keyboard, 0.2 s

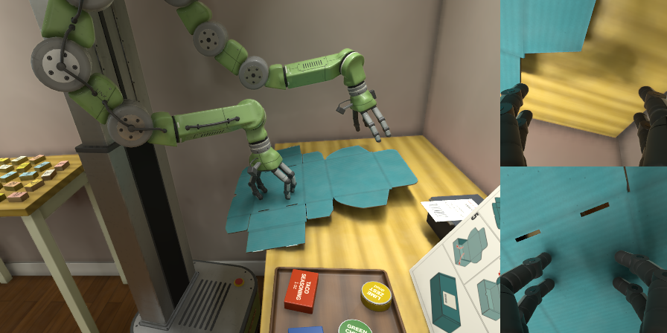R 25 499 813, 20 98 -2, -88 19 43, 74, tips 18 -46 146, 18 45 146, -18 45 146, -18 -46 146. L 386 420 1038, 34 94 -4, -14 9 99, 126, tips 19 74 147, 18 -74 147, -18 -74 147, -18 74 147. Base. Camera 521, -5 44 89, 99 10 0

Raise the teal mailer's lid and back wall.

R> a2 r1 l7
